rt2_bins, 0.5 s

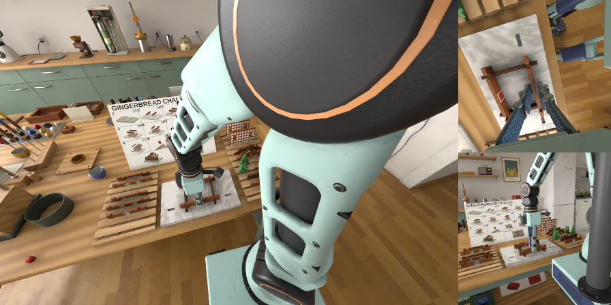R 290 169 850, -1 1 -100, -100 -6 1, 17. Base. Camera -1 118 1388, 68 -15 -72, -21 -98 0

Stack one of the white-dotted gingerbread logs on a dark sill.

0 135 152 166 127 126 128 218 128 128 128
